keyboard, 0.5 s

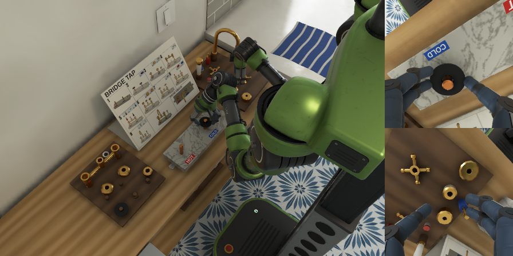R 200 1145 1060, 0 100 0, 9 0 -100, 52, tips 0 -35 145, 12 34 147, -12 34 147. L 52 1179 836, 2 100 -2, -97 2 -26, 46, tips 0 31 145, 12 -31 146, -12 -32 146. Base. Camera 1262, 0 83 56, 100 0 0

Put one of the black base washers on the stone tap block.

L> f31 s1 x15
